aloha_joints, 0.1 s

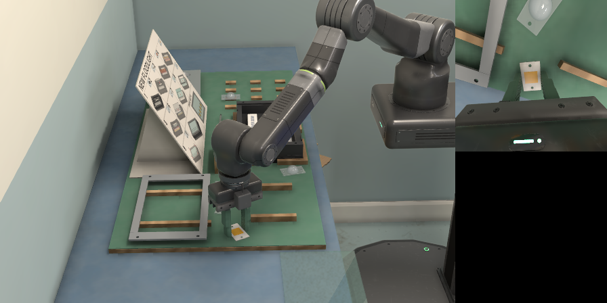R joints -49 74 43 0 64 111, 571 483 25, 0 0 -100, -89 -46 0, 33. Torso joints 526. Base. Camera 556 1758 932, 2 -87 -49, -100 -1 -3
[-0.849, 1.285, 0.745, 0.002, 1.112, 1.940, 0.30, 0.526, 0.000, 0.000, 0.000]

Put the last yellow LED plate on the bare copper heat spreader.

[-0.849, 1.273, 0.748, 0.002, 1.123, 1.941, 0.26, 0.526, 0.000, 0.000, 0.000]
